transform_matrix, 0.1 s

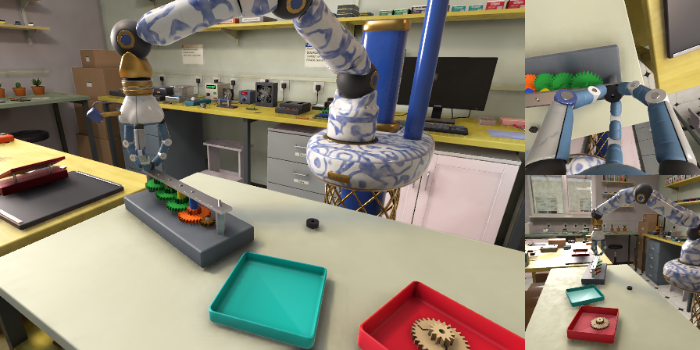R 557 -286 107, -1 0 -100, -73 -68 0, 21, tips 0 -18 146, 18 7 146, -12 14 146. Camera 945 296 327, -77 -53 -36, -57 82 1
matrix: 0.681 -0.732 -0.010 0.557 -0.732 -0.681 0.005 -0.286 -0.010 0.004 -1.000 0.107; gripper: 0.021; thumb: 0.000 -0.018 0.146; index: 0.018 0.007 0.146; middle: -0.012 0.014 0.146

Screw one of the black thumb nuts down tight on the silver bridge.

matrix: 0.274 -0.962 -0.011 0.558 -0.962 -0.274 0.002 -0.287 -0.005 0.010 -1.000 0.107; gripper: 0.005; thumb: 0.000 -0.010 0.143; index: 0.002 0.007 0.140; middle: -0.006 -0.004 0.139
